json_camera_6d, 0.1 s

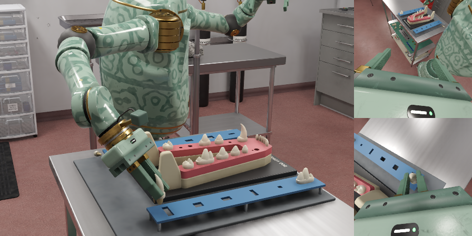R -35 141 958, 63 78 0, -38 31 -87, 18. L 327 -396 1746, -22 78 -59, -95 -2 31, 110. Base. Camera 531, 1 -95 -32
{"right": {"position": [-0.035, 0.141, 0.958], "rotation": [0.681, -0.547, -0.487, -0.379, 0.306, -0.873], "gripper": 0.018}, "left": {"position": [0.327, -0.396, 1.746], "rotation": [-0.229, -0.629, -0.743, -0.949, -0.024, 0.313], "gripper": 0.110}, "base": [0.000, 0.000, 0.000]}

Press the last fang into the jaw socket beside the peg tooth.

{"right": {"position": [0.007, 0.112, 0.999], "rotation": [0.712, -0.584, -0.391, -0.230, 0.332, -0.915], "gripper": 0.000}, "left": {"position": [0.327, -0.395, 1.746], "rotation": [-0.229, -0.630, -0.743, -0.949, -0.024, 0.313], "gripper": 0.110}, "base": [0.000, 0.000, 0.000]}
